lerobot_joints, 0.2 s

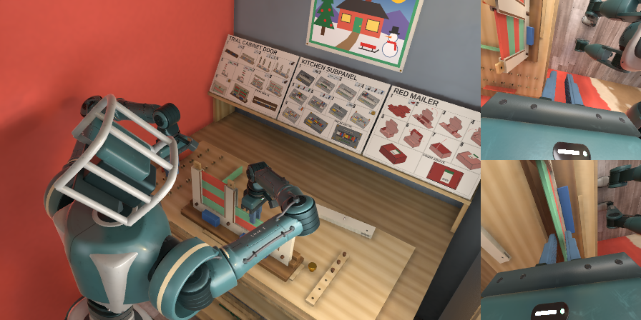R joints 100 20 -112 85 102 -73 -29, 499 -75 159, 0 0 -100, -100 0 0, 18. L joints 111 42 -78 121 118 -103 -5, 323 135 365, 0 0 -100, -100 -1 0, 18. Torso joints 431. Base. Camera -306 -621 1154, 63 49 -61, 63 -78 3
{"right_j1.pos": 100.4, "right_j2.pos": 19.9, "right_j3.pos": -112.1, "right_j4.pos": 85.0, "right_j5.pos": 101.9, "right_j6.pos": -72.8, "right_j7.pos": -28.7, "right_grip.pos": 16, "left_j1.pos": 110.9, "left_j2.pos": 42.0, "left_j3.pos": -78.1, "left_j4.pos": 121.4, "left_j5.pos": 117.5, "left_j6.pos": -103.1, "left_j7.pos": -5.4, "left_grip.pos": 16, "t1.pos": 430.8, "forward.pos": 0.0, "left.pos": 0.0, "turn_left.pos": 0.0}

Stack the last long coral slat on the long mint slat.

{"right_j1.pos": 104.8, "right_j2.pos": 21.0, "right_j3.pos": -111.0, "right_j4.pos": 86.2, "right_j5.pos": 105.2, "right_j6.pos": -75.9, "right_j7.pos": -29.2, "right_grip.pos": 16, "left_j1.pos": 111.0, "left_j2.pos": 41.9, "left_j3.pos": -78.1, "left_j4.pos": 121.4, "left_j5.pos": 117.6, "left_j6.pos": -103.2, "left_j7.pos": -5.3, "left_grip.pos": 16, "t1.pos": 430.6, "forward.pos": 0.1, "left.pos": 0.1, "turn_left.pos": 0.0}
